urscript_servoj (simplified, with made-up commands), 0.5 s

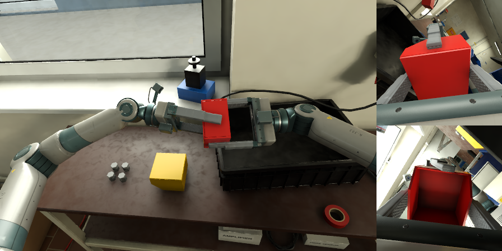R joints 93 57 -95 101 3 53 -122, 569 -116 248, -12 99 1, -87 -10 -48, 110. L joints 77 29 -68 103 129 -36 17, 566 -129 246, -11 -99 -13, -47 -6 88, 110. Torso joints 622. Camera 108 -147 684, 71 15 -68, 12 -99 -9
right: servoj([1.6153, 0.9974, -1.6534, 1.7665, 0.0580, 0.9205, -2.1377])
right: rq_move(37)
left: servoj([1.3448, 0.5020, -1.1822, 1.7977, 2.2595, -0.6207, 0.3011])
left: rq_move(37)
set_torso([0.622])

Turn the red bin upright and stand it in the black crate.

right: servoj([1.6121, 1.0170, -1.6501, 1.7439, 0.0534, 0.9627, -2.1333])
right: rq_move(57)
left: servoj([1.3349, 0.5357, -1.1648, 1.8195, 2.2705, -0.6377, 0.2979])
left: rq_move(1)
